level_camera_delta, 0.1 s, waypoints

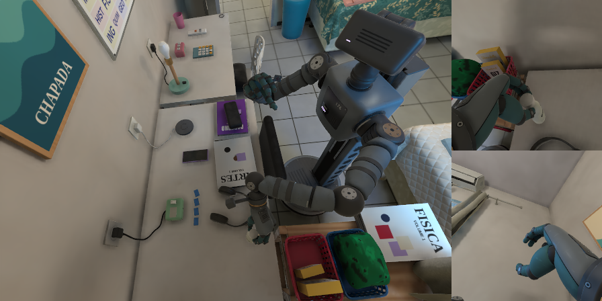R 79 466 425, 31 -15 -94, -22 -97 8, 49, tips 15 15 124, 23 79 125, 6 78 125, -10 40 66, -21 39 60. L 2 814 108, -29 94 -19, -53 0 85, 23, tips 15 -28 124, 23 -67 125, 6 -64 125, -10 -43 56, -22 -42 51. Camera 1739, -10 87 49, 99 12 0

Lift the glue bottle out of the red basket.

R499499500500500500501t500500500i500500500m500500500r500500501l500500500 L499521500497502494486t501485496i499510497m499507497r500501500l500500500
